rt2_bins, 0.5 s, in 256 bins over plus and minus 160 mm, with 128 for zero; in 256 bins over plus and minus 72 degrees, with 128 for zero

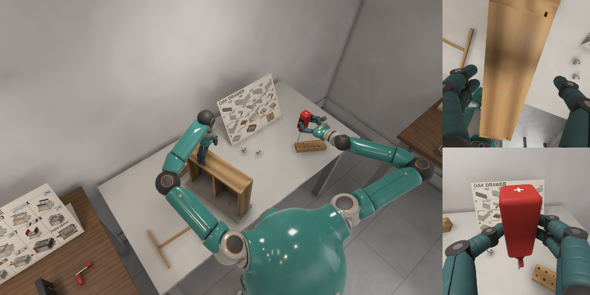R 551 -329 334, 92 26 -29, 28 -96 2, 34, tips 0 -22 142, 12 29 147, -12 30 147. L 525 180 324, 0 1 -100, 68 -73 -1, 111, tips 0 65 145, 12 -63 147, -12 -63 147. Base. Camera -239 344 1403, 57 -17 -80, -30 -95 -2

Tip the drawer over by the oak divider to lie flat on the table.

0 128 128 128 128 128 128 215 128 128 128 128 128 128 128 128 128 128 128 128 128 128 128 31 128 128 128 128 128 128 128 128 128 160 107 136
